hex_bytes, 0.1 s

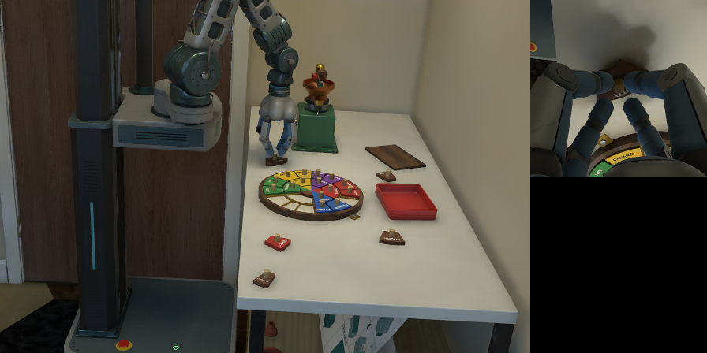R 74 737 1897, 0 100 0, 78 0 -62, 23, tips 0 -21 157, 21 0 158, 0 21 157, -22 0 158. Base. Camera 783, 2 40 92, 100 -6 0

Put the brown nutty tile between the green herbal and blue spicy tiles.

8007FE84F800800800E5B8008488087C28008008007B180783F8007FF800800800
